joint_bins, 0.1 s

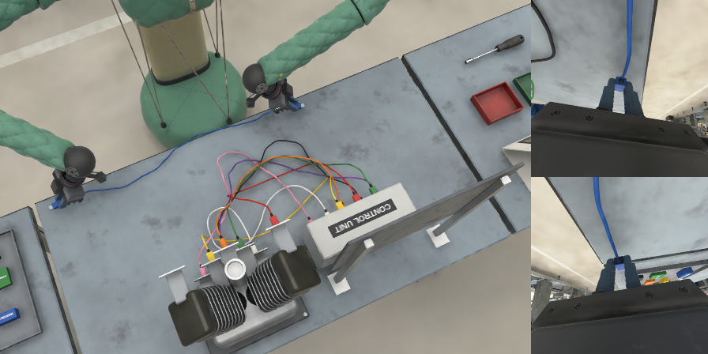R joints 106 75 -123 121 -122 96 -47, 621 -562 929, 5 -57 -82, 100 10 0, 17. L joints 101 41 -119 128 69 -100 158, 607 221 925, 20 53 -82, -93 36 0, 17. Torso joints 681. Base. Camera 1294 -198 2401, -31 15 -94, 41 91 1

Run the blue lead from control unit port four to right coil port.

137 124 125 129 130 125 117 0 134 127 127 127 128 132 116 0 125 128 128 128
